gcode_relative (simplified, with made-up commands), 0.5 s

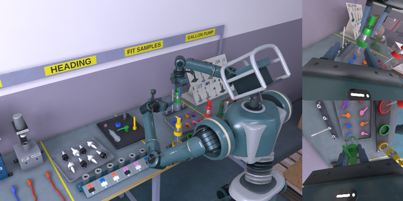R 560 -28 229, 0 1 -100, -100 5 1, 31. L 572 57 196, 34 -91 -24, -94 -35 0, 76. Base. Camera -538 955 1052, 70 -50 -51, -58 -82 0

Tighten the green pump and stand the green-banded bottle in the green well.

T1 G91 G1 X-94.6 Y16.1 Z-27.4 A0.1 B-0.3 C13.2 S24.6
T2 G91 G1 X21.1 Y18.7 Z5.7
